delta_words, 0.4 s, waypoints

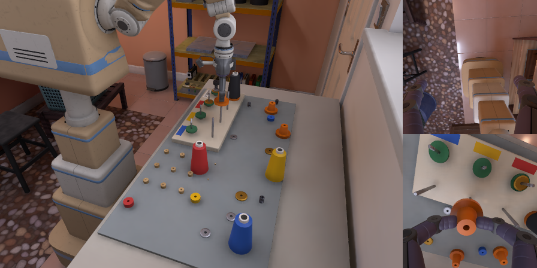R 69 484 859, 0 100 0, 5 0 100, 22, tips 0 -24 131, 0 14 131. L -449 423 1423, 0 100 0, 94 0 -35, 126, tips 0 75 146, 0 -74 147. Base. Camera 1480, 0 60 80, 100 0 0

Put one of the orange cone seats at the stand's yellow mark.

R down 4 away 5 close 15t500506497i500491495 L right 0 B500500500
